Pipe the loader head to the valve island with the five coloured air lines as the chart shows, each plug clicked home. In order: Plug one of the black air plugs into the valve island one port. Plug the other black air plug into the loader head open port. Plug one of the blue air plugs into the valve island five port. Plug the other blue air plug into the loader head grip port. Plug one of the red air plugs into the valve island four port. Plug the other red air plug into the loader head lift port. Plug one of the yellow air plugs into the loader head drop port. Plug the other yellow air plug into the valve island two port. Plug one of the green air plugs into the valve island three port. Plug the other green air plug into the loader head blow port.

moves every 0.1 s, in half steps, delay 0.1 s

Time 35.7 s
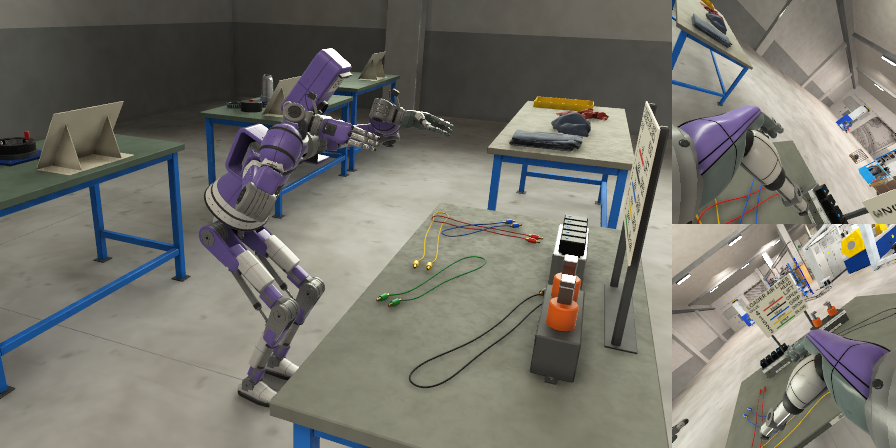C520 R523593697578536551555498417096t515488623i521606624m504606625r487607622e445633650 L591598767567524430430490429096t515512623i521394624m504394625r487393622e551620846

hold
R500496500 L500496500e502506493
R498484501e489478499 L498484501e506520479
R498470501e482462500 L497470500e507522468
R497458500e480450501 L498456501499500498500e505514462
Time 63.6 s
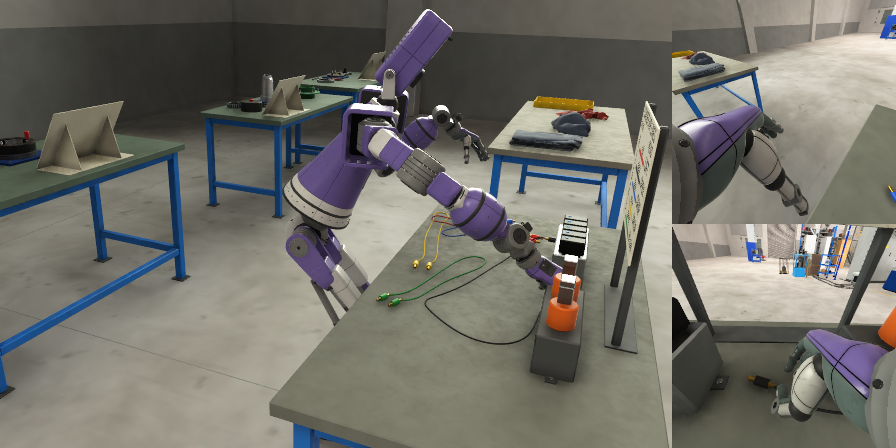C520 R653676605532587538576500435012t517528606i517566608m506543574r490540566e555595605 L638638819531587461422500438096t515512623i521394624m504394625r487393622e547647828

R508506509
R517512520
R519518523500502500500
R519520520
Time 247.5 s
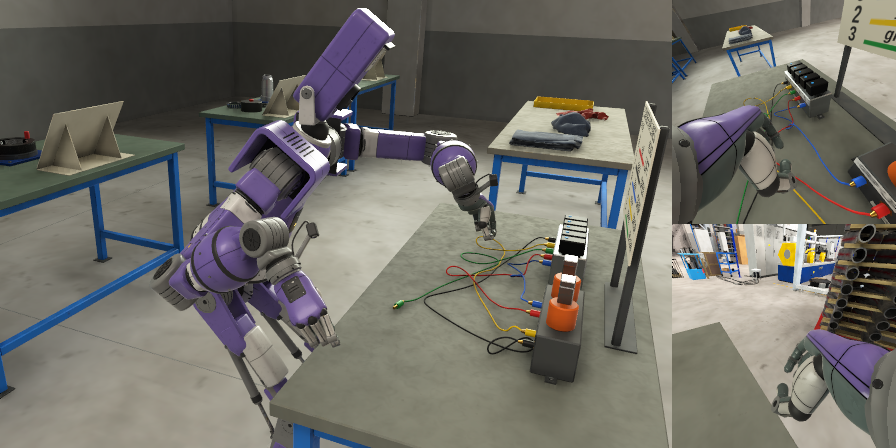C520 R502638475549587512523500403010t518529606i518565608m506543574r490540566e419639528 L602638599532592476458490410011t518471606i517435608m507457574r490460566e573594661

B489466486
B490468486
B491470487
B492473488
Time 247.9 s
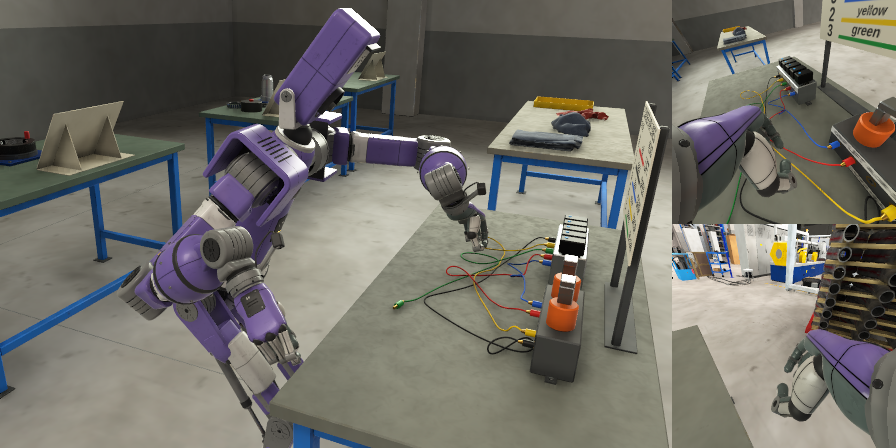C520 R487638462549587510519500402010t518529606i518565608m506543574r490540566e407639517 L592638581531592474455490411011t518471606i517435608m507457574r490460566e566594644

B493476489
B493479491
B494482492
B496485494
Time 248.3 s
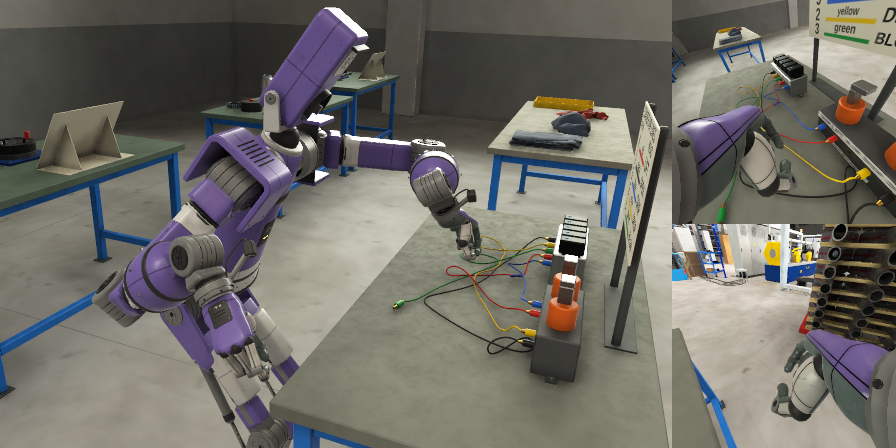C520 R477639453549587508516500401010t518529606i518565608m506543574r490540566e398639511 L585638569530592474452490413011t518471606i517435608m507457574r490460566e561594633

B497489495
B498492497
hold
hold
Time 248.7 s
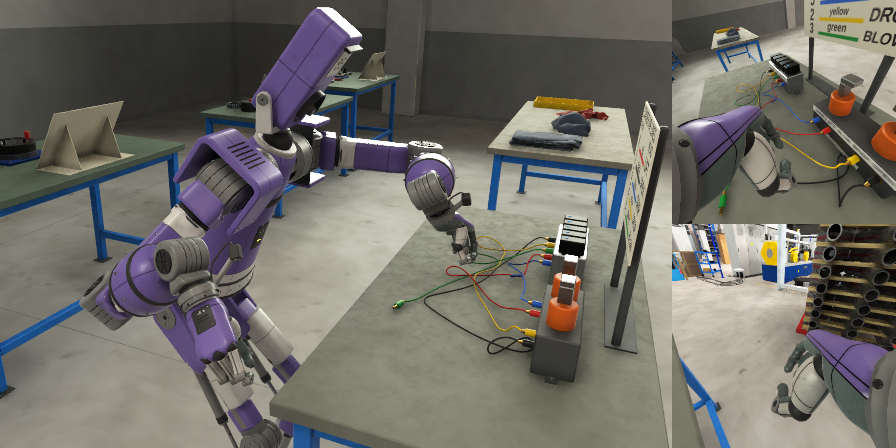C520 R473639449549587508515500401010t518529606i518565608m506543574r490540566e395639508 L583638564530592473451490413011t518471606i517435608m507457574r490460566e560594629

hold
L496510511500510500500t500501500i500499500
L491520518502522499500
L492526522500532497500
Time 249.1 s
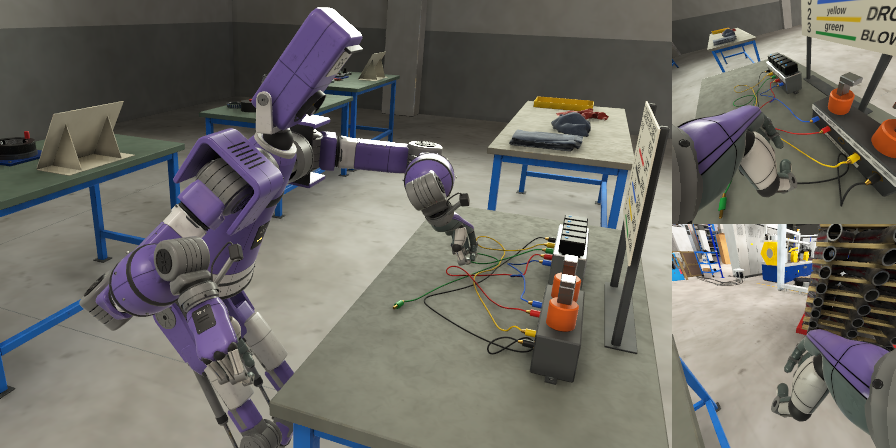C520 R473639450549587508515500401010t518529606i518565608m506543574r490540566e395639509 L582640567528592471445491417012t518472606i517434608m507457574r490460566e560595633

L498526523500536497500
L502526524500538497500
L504526523500538497500
L505524522499538498500e489500561
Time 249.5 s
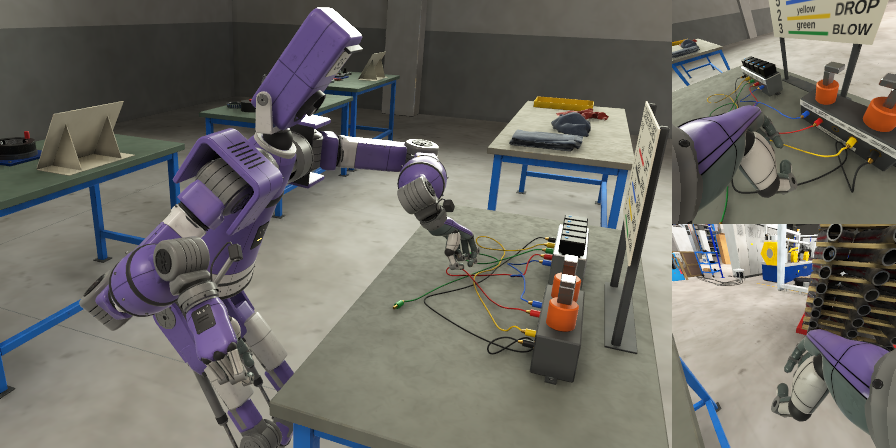C520 R473638450549587508515500401010t518529606i518565608m506543574r490540566e395639509 L582646571521591465423493436012t518472606i517434608m507457574r490460566e558596646

L504524523499538498500e486496564
L502522524499538498500
L498522525499538498500
L495522528499538498500
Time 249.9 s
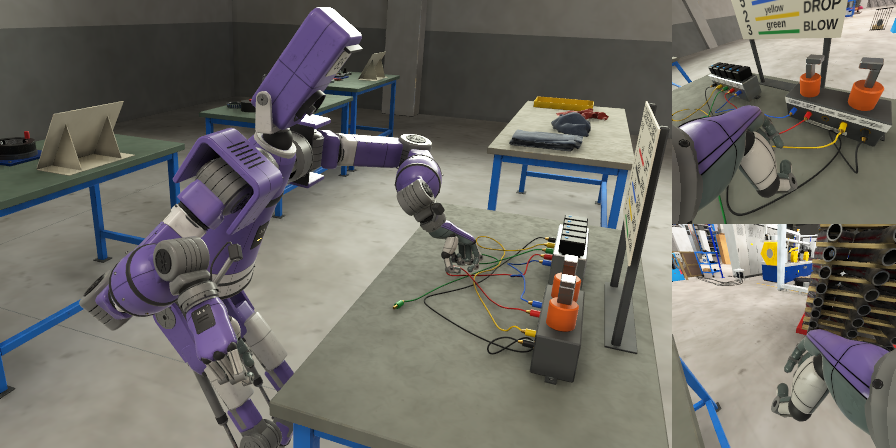C520 R473638450549587508515500401010t518529606i518565608m506543574r490540566e395639509 L582651576511591460408494460012t518472606i517434608m507457574r490460566e554596660

L492522528497538497500
L487522529497538497500
L483522533497538497500
L479520534497538497500
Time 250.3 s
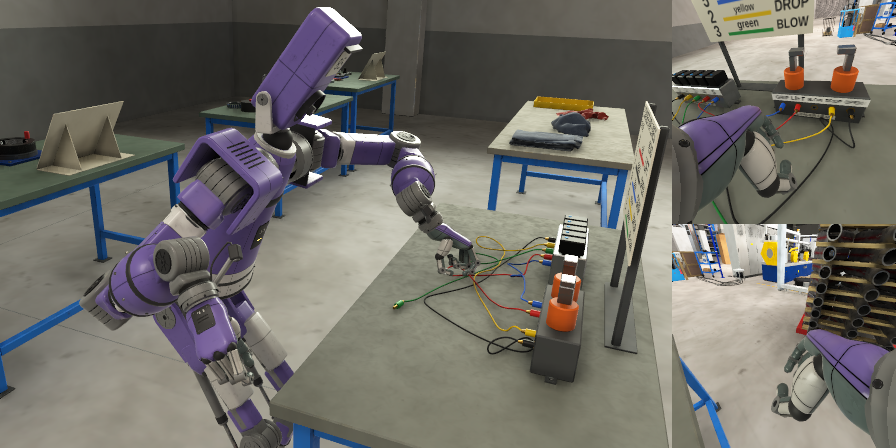C520 R473638450549587508515500401010t518529606i518565608m506543574r490540566e395639509 L579655582501590457401496488012t518472606i517434608m507457574r490460566e547598674

L473522536499538498500e459492563
L469522534497538500500e460490552
L467524535497538500500
L461526538497538500500
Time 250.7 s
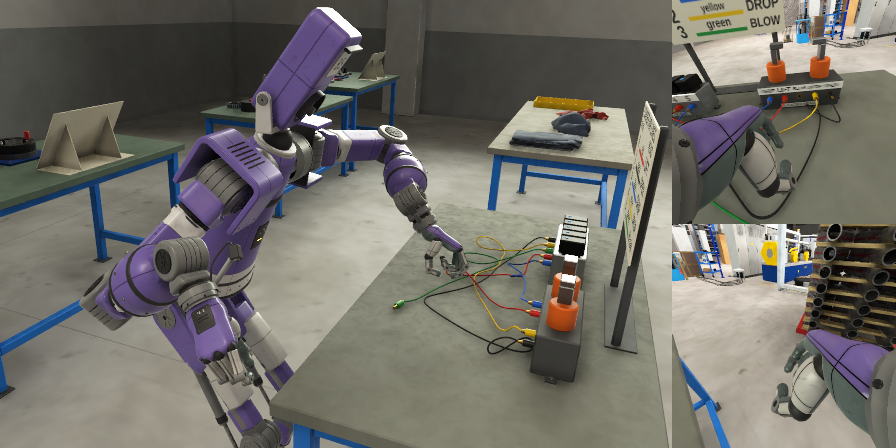C520 R473638450549587508515500401010t518529606i518565608m506543574r490540566e395639509 L571660590490590457402497518012t518472606i517434608m507457574r490460566e538596686

L457526539497538500500
L454528538496538498500
L453530537497536500500
L455532530497534500500
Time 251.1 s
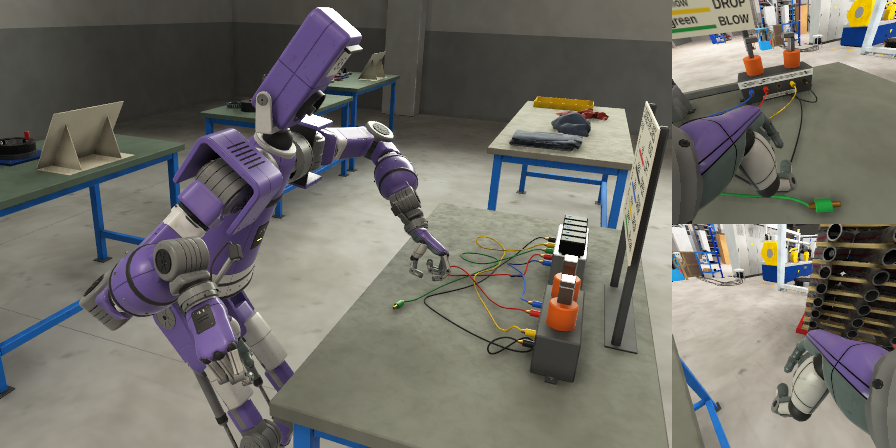C520 R473638450549587508515500401010t518529606i518565608m506543574r490540566e395639509 L561667598479589460410499545012t518472606i517434608m507457574r490460566e528596695

L458532525499530498500
L464532520499526498500
L472530513498522501500
L481528508498518501500
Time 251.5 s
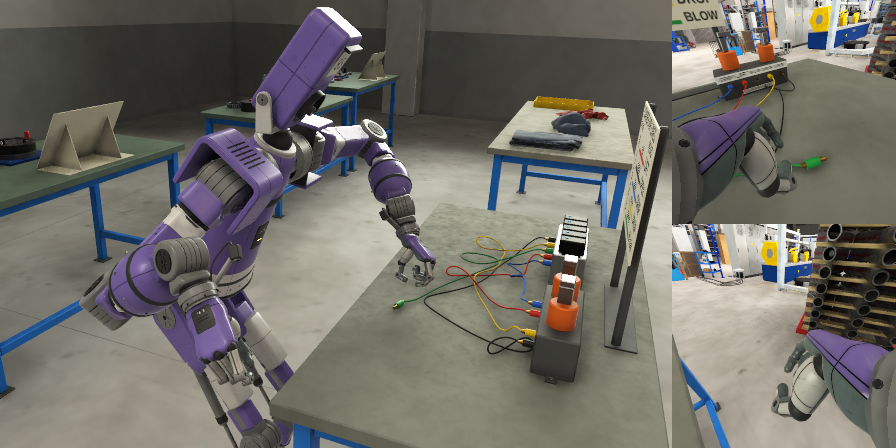C520 R473638450549587508515500401010t518529606i518565608m506543574r490540566e395639509 L553673602472589464421500561012t518472606i517434608m507457574r490460566e525596697

L488522502500512500500
L494512499500506500500
L496504498
hold
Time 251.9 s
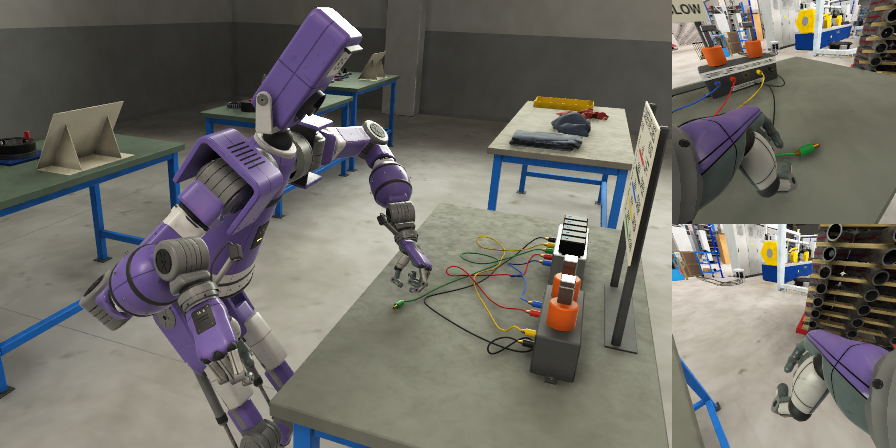C520 R473638450549587508515500401010t518529606i518565608m506543574r490540566e395639509 L551676603470589465425500566012t518472606i517434608m507457574r490460566e526596696

hold
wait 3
L499500498500502500500
hold
L500500500
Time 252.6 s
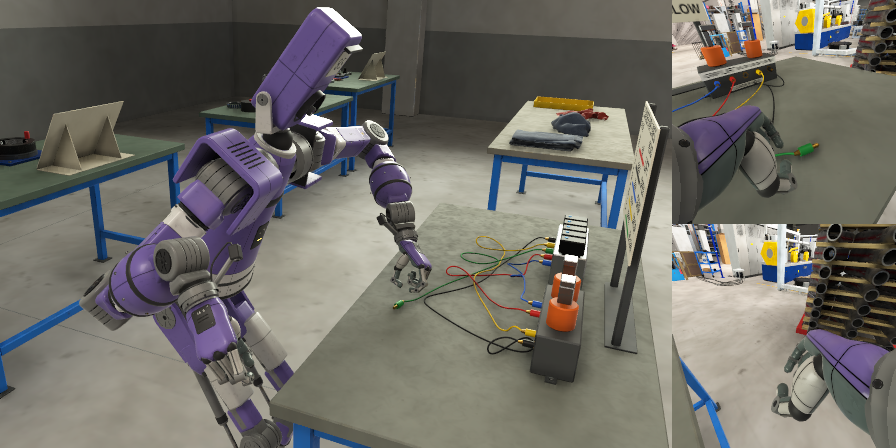C520 R473638450549587508515500401010t518529606i518565608m506543574r490540566e395639509 L551676602469589465425500566012t518472606i517434608m507457574r490460566e526596696

hold
hold
L495506488500494500500
L491512474503488500500
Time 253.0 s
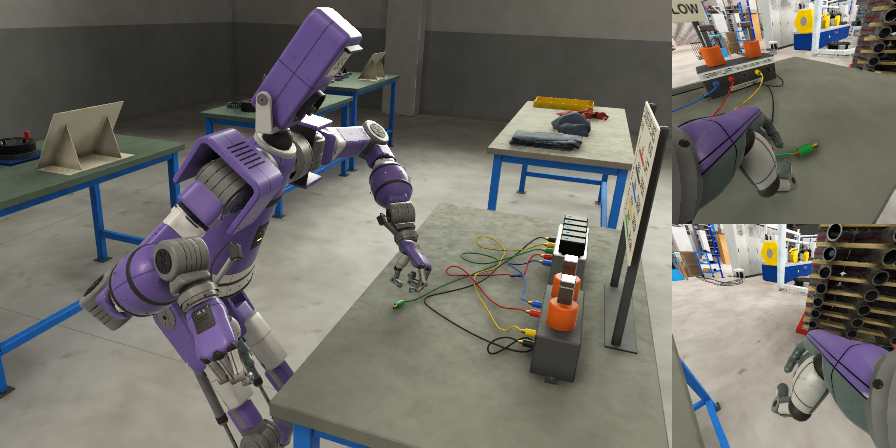C520 R473638450549587508515500401010t518529606i518565608m506543574r490540566e395639509 L550677602470589465424500565012t518472606i517434608m507457574r490460566e527597696

L489516468503486500500
L490518466500488500500
L489520475499492498500
L492522484
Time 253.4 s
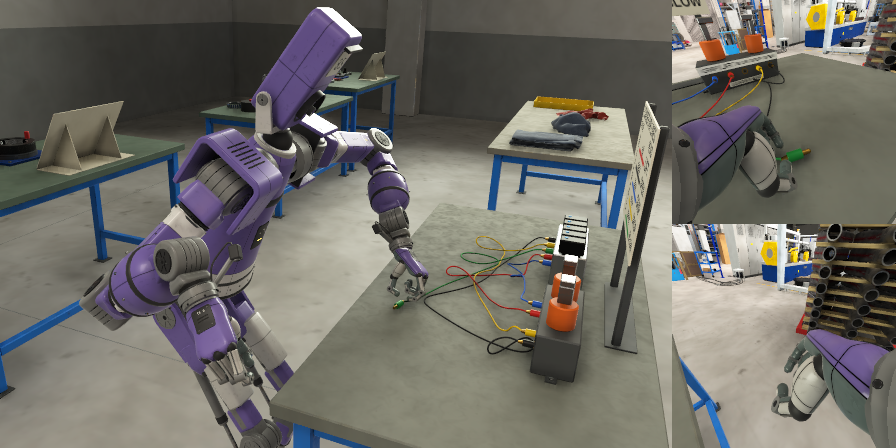C520 R473638450549587508515500401010t518529606i518565608m506543574r490540566e395639509 L548681595473589463419500559012t518472606i517434608m507457574r490460566e530603692

L492520491
L496516495
L499512498
hold
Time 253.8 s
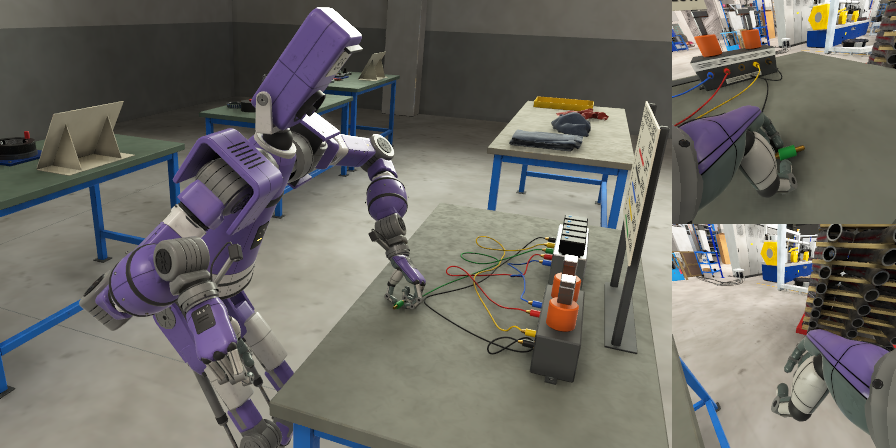C520 R473638450549587508515500401010t518529606i518565608m506543574r490540566e395639509 L547684593473589463419500558012t518472606i518434607m507457574r490460566e531606691

hold
Lt499501501
hold
Li500499501
Li499499501
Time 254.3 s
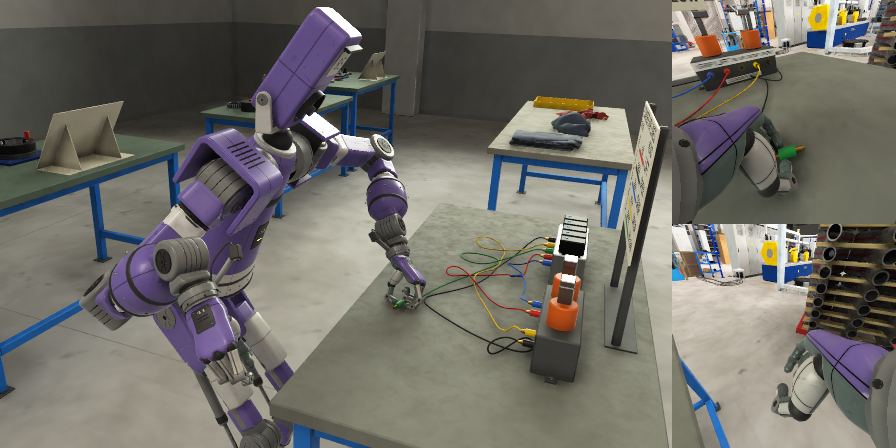C520 R473638450549587508515500401010t518529606i518565608m506543574r490540566e395639509 L547684593473589463419500558012t518472606i518434607m507457574r490460566e531606691

L498504501t498501501
Lt499498501i500502501
Lt500495500i501505500
hold
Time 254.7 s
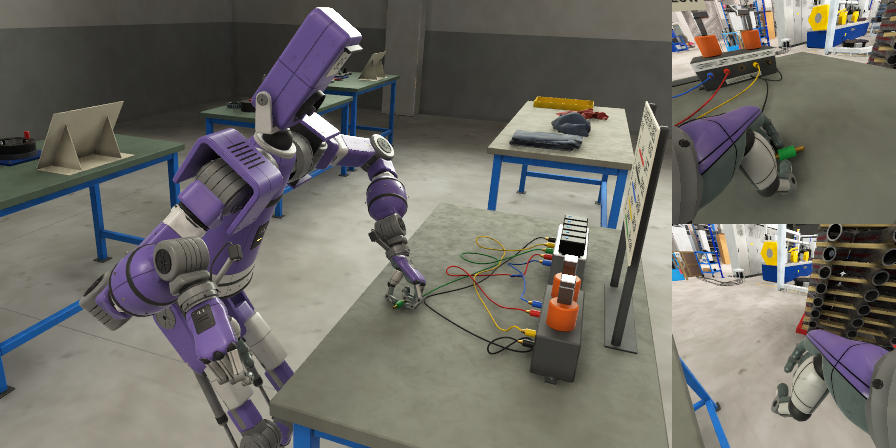C520 R473638450549587508515500401010t518529606i518565608m506543574r490540566e395639509 L547684593473589463419500558009t518471606i518436608m507457574r490460566e531606691

Li501505500
Li500505500
Lt499502500i499500500
Lt500495497i501507496m500500499r500500499
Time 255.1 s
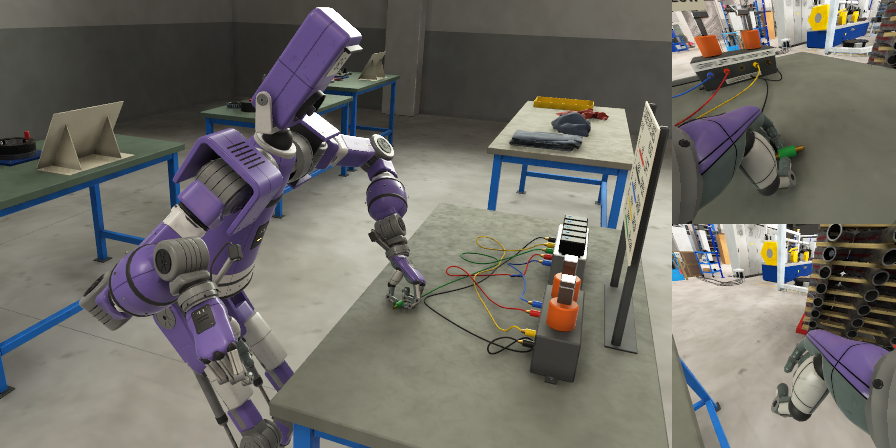C520 R473638450549587508515500401010t518529606i518565608m506543574r490540566e395639509 L547684593473589463419500558005t518468606i518440608m507457574r490460566e531606691

Lt501487494i503513493m500500497r500500497
L501502502t501483492i503516491m500500497
L501494502t501483492i502516491m500500497r500500497
L501484502m500500497r500500497
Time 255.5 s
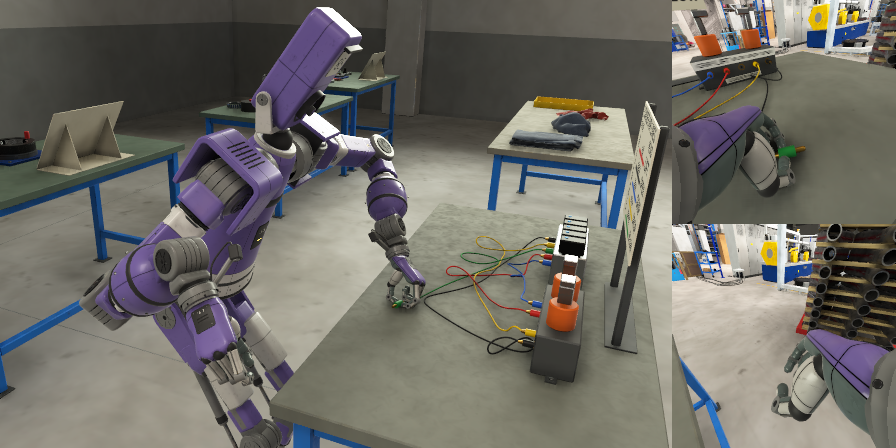C520 R473638450549587508515500401010t518529606i518565608m506543574r490540566e395639509 L547684594473589463419500558002t517466605i520442607m507457571r490460563e531605691

L501472502t502487494i501513493m500500497e499480506
L501464502t502492496i501509496m500500497r500500497e498476507
L505456506t501493497i500508496m500500497e492472512
L508450509m500500497r500499497
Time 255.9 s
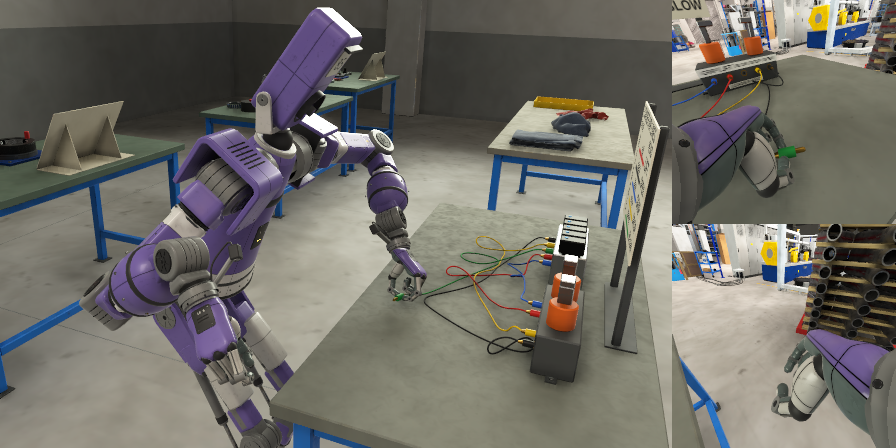C520 R473638450549587508515500401010t518529606i518565608m506543574r490540566e395639508 L548676594473589463419500558003t517466606i519442608m507456567r490460559e530601693

L509450511m500500497
L507456512
L507462512m500499498r500499499
L508470509
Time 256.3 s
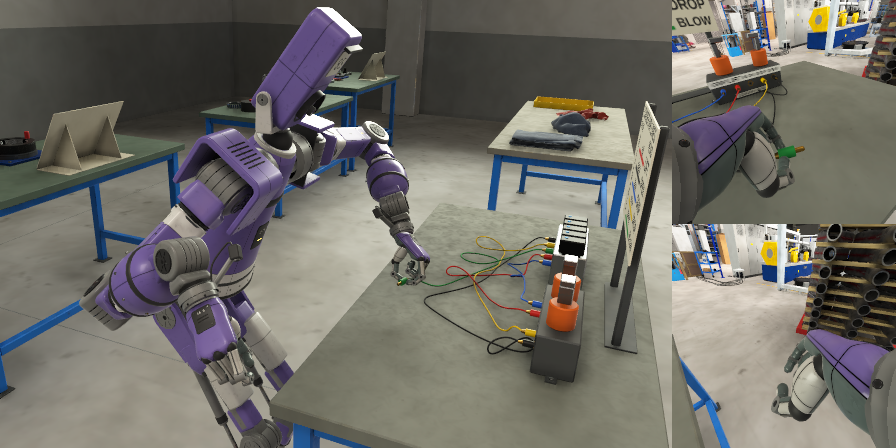C520 R473638450549587508515500401010t518529606i518565608m506543574r490540566e395639509 L550666597473589463419500558003t517467606i518441608m507456563r490459557e526596697

L505484506
L501494502m500499500r500499499
hold
hold
L512502493500490500500
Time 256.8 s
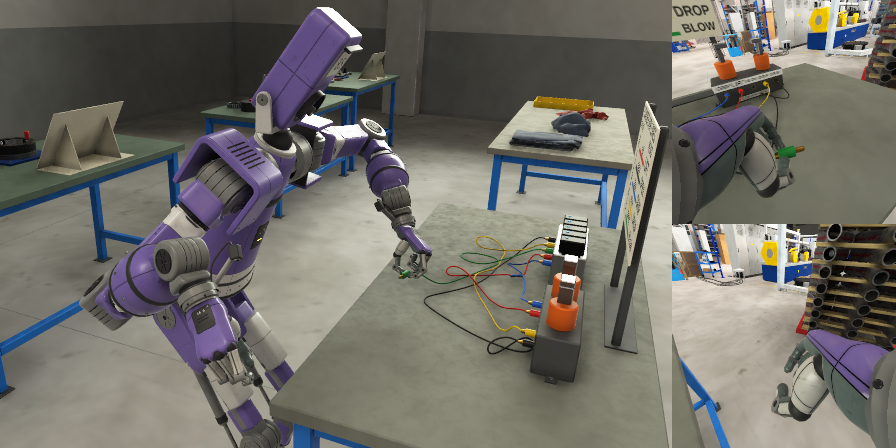C520 R473638450549587508515500401010t518529606i518565608m506543574r490540566e395639509 L550664598473589463419500558004t517467606i518441608m507455563r490457556e525595698

L524504482501480502500
L535502476501472502500
L541500471501466502500
L542496470501464502500
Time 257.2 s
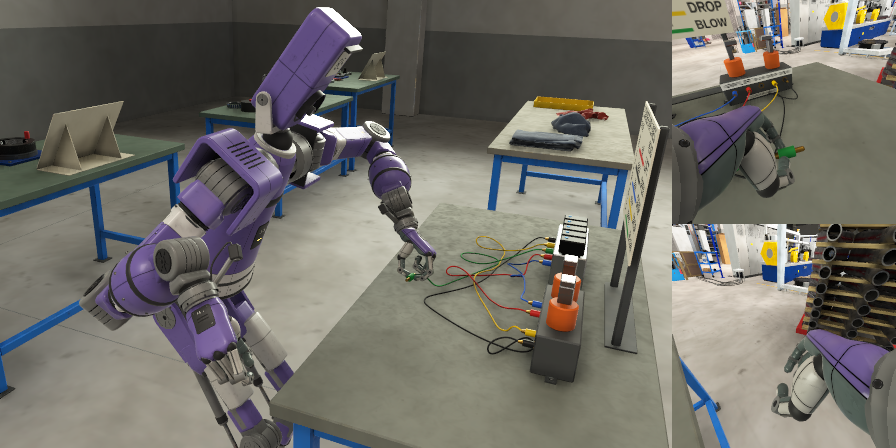C520 R473638450549587508515500401010t518529606i518565608m506543574r490540566e395639508 L556665594479589460410499544004t517467606i518441608m507455563r490457556e531597693

L541494471501464502500t500491495i502510494
L541494471500462500500t501489494i503512493e539510459
L539494472500462500500t501487493i503514492
L538494474501464502500t502486492i502515491
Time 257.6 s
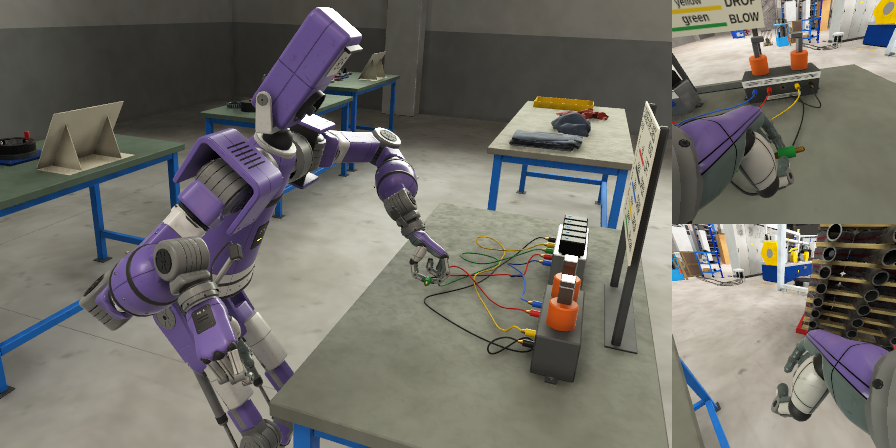C520 R473638450549587508515500401010t518529606i518565608m506543574r490540566e395639509 L566664587489589455402497518003t517466606i521442608m507455563r490457556e539600685

L537496472501462502500t501490495i499511494m500500499r500499500
L534496472501462502500t502489495
L535498473501462502500t502488494i503513493
L535498473500462503500t502486492i503515491
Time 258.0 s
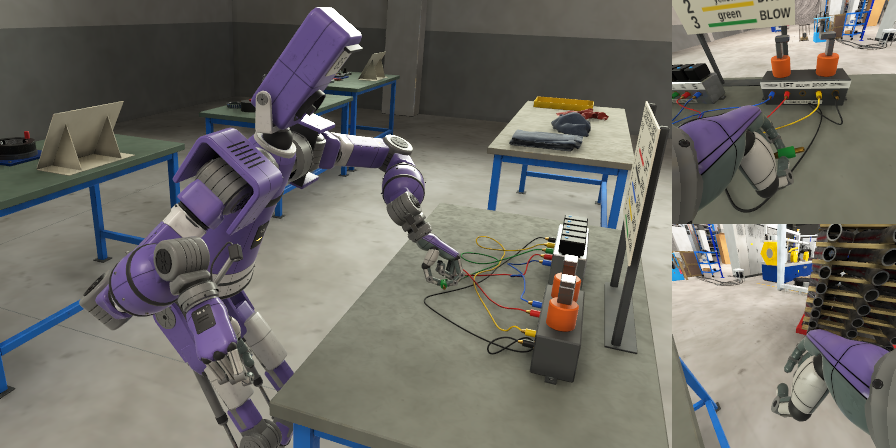C520 R473638450549587508515500401010t518529606i518565608m506543574r490540566e395639509 L574663581500589454401495490003t516466606i518442608m507455562r490456556e547604673

L534500475500464503500t502484491i503516490m500500501e531508440
L534500475501464502500t502485492i503515491
L535502473501462502500t502487493i502514492
L535502473500462500500t502489495i501512494m500500499
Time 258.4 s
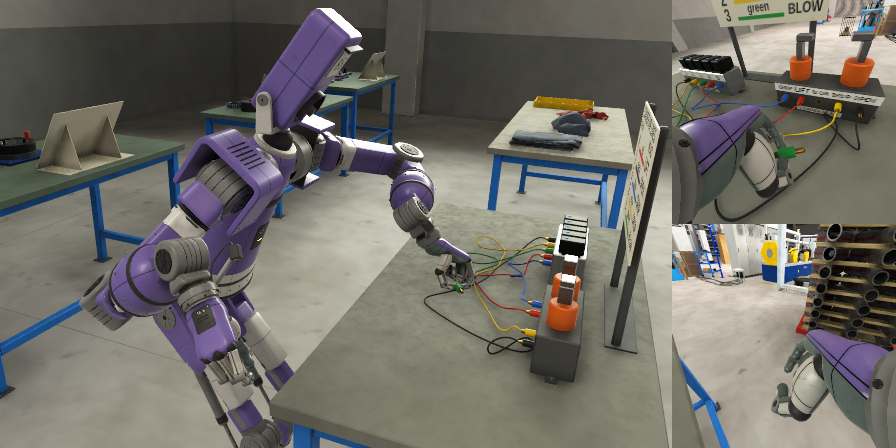C520 R473638450549587508515500401010t518529606i518565608m506543574r490540566e395639508 L582663576511589456407493463003t516466606i519442608m507455563r490456556e553606660

L535506473500462500500t503488494i503513493
L536508475500462503500t502486492i503515491
L538510474500464503500t503484491i504516489e512508433
L539512472498464501500t503483491i504517489m500500501
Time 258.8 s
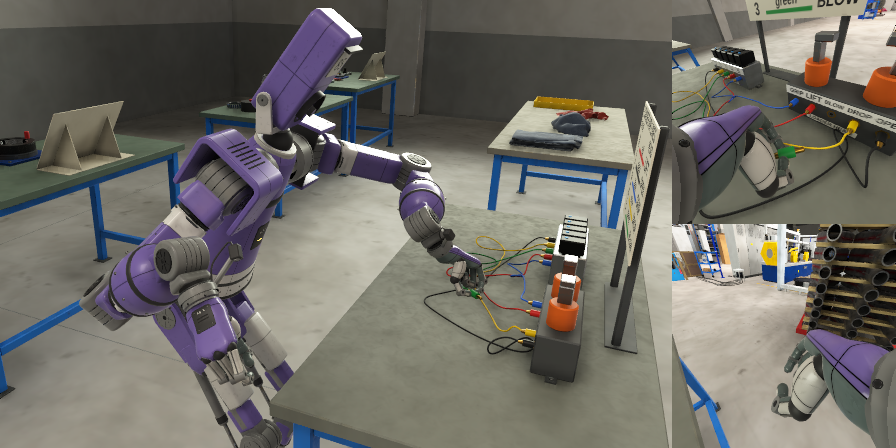C520 R473638450549587508515500401010t518529606i518565608m506543574r490540566e395639508 L591664571522589460422492438003t516466606i519442608m507455562r490456556e556609646

L541512471500464500500
L544516471498462501500
L545516473498464501500
L545520473500468500500
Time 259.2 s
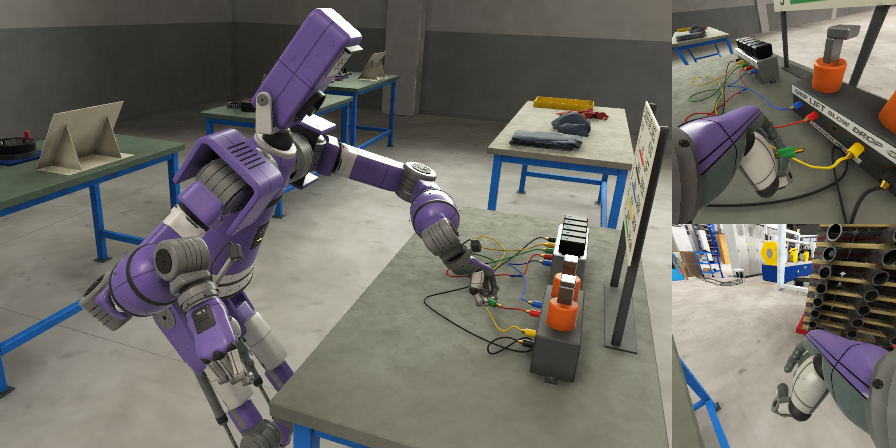C520 R473638450549587508515500401010t518529606i518565608m506543574r490540566e395639508 L601667565531589467442490419003t516466606i518442608m507455563r490456556e556613631

L543520474500472500500
L540520477499476498500e489502434
L537518479499480498500
L531514484499486498500
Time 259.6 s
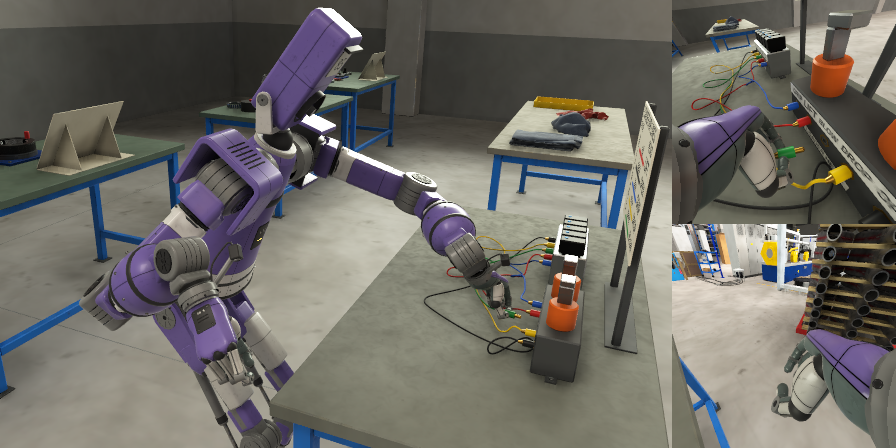C520 R473638450549587508515500401010t518529606i518565608m506543574r490540566e395639508 L610672560536589473459490409003t516466606i518442608m507455563r490456556e554614616

L524512488500490500500
L513506494500494500500
Lt502487493i503513492
Lt502489495i502512494m500500499
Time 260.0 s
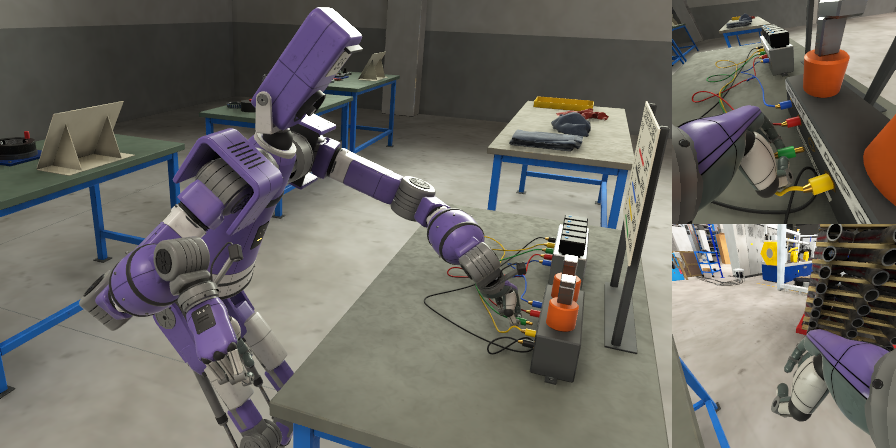C520 R473639450549587508515500401010t518529606i518565608m506543574r490540566e395639509 L614674558538589476466489407003t516466606i518442608m507455563r490456556e552614610

Lt502492497i502509496
hold
Lt502492496
Lm500500501
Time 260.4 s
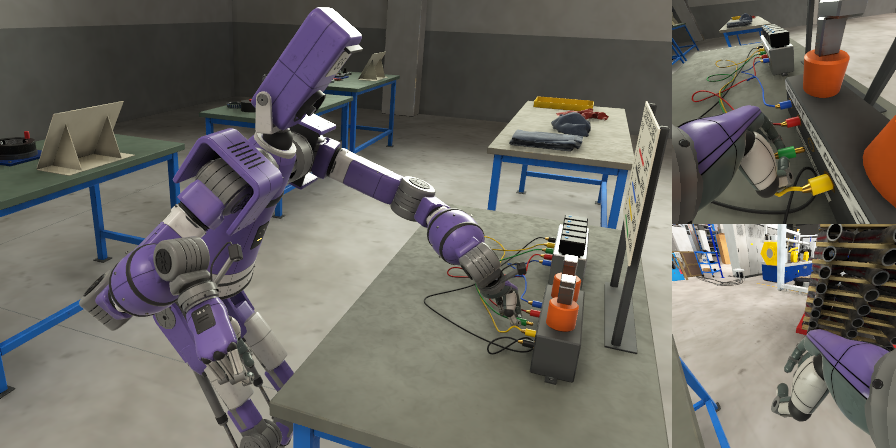C520 R473638450549587508515500401010t518529606i518565608m506543574r490540566e395639509 L614674558538589476465489407004t517466606i519442608m507455562r490456556e552614610

hold
hold
hold
L506498501500494500500
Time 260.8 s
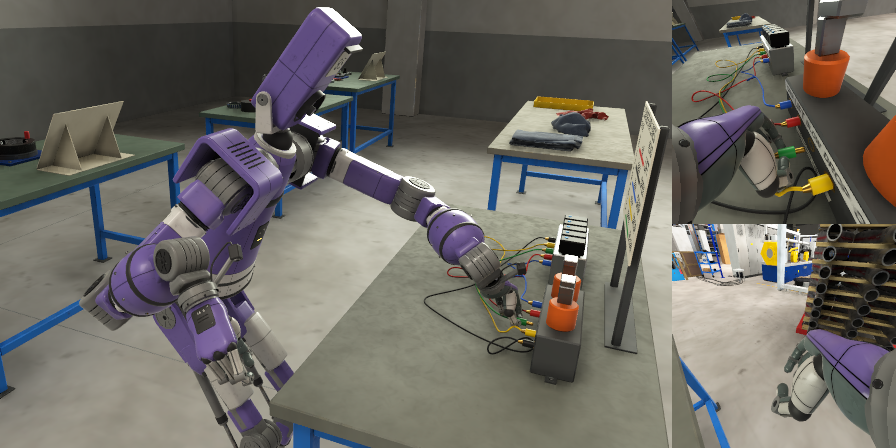C520 R473638450549587508515500401010t518529606i518565608m506543574r490540566e395639509 L614674558538589476465489407004t517466606i519442609m507455563r490456556e552614610

L510498499501488502500
L510498497501490502500
L507498496
L507500496
